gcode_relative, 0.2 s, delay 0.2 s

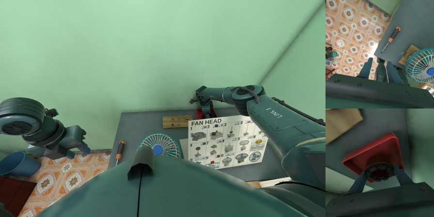R 548 -400 827, -14 -40 -90, 95 -32 0, 74. L 286 258 1047, 0 0 -100, 18 -98 0, 40. Base. Head -8 48. Camera 108 -12 1432, 66 -9 -74, -14 -99 0

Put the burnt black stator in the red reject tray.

T1 G91 G1 X0.0 Y-0.1 Z-2.2 A0.0 B0.0 C0.0 S63.7
